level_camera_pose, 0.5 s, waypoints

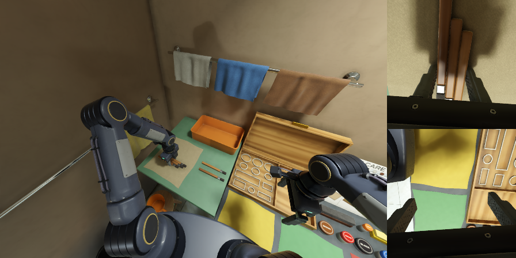R 307 483 135, 0 100 0, 32 0 95, 110. L -136 717 430, 0 100 0, 50 0 86, 43. Base. Head 15 45. Camera 736, 0 71 71, 100 0 0
R577621284500600500532500595110 L466679358500600500550500586043 B500500500 E500500

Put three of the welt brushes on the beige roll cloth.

L466680358500600500550500586039 E501500
